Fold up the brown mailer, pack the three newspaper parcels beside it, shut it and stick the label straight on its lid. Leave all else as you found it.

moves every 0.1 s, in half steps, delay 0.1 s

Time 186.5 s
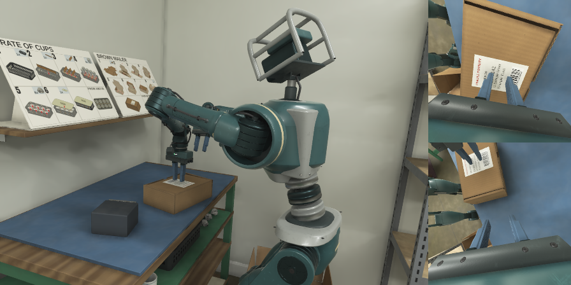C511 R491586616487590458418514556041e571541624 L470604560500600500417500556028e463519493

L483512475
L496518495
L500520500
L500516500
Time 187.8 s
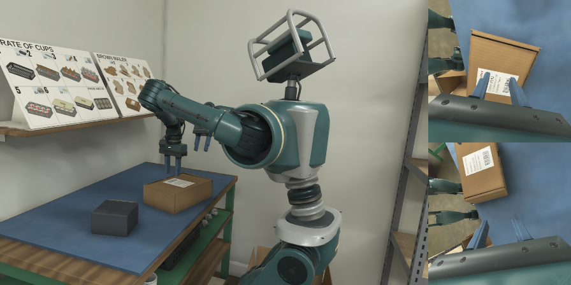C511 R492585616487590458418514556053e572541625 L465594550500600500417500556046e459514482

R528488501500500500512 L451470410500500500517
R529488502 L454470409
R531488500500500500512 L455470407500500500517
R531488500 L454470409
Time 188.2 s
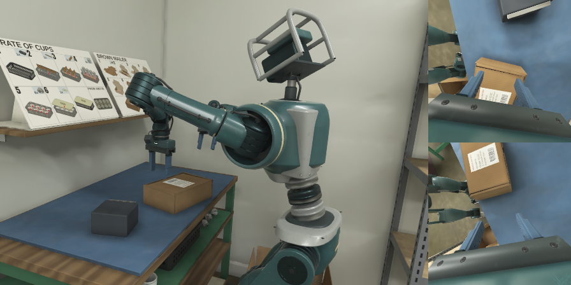C511 R499582617487590458418514556074e579540626 L455587531500600501417500556072e456509462

R528490501 L457472416e508490417
R518494502 L472484447e508492450
L491494480
hold
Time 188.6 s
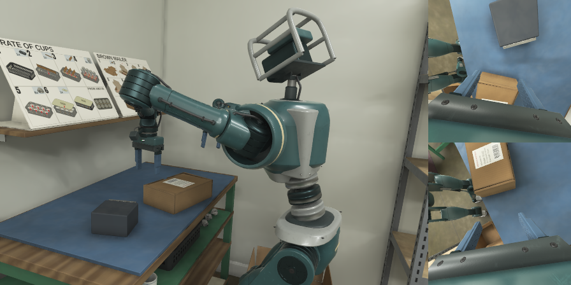C511 R503580617486590458418514556080e584540627 L447583516500600501417500556080e456508445

hold
hold
hold
hold
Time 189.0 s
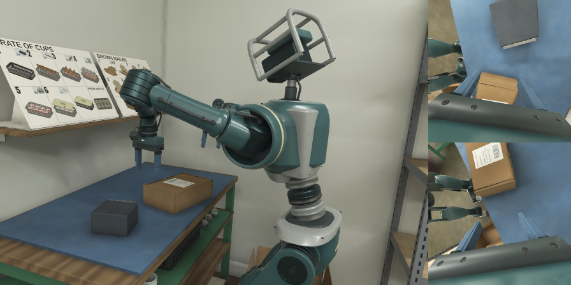C511 R503580617487590458418514556080e584540627 L448583517500600500417500556080e457508445

hold
hold
hold
hold
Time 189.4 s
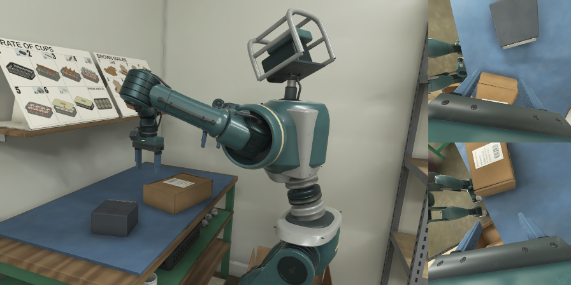C511 R503581617487590458418514556080e584540627 L448583517500600500417500556080e457508445

hold
hold
hold
hold
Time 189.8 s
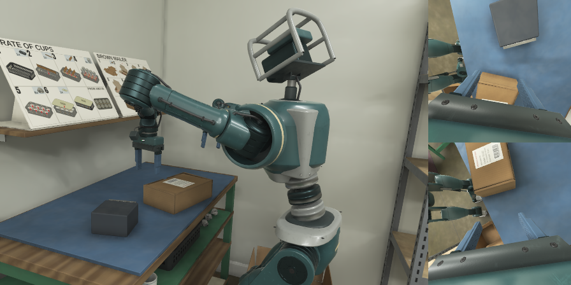C511 R503581617487590458418514556080e584540627 L448583517500600500417500556080e457508445

done
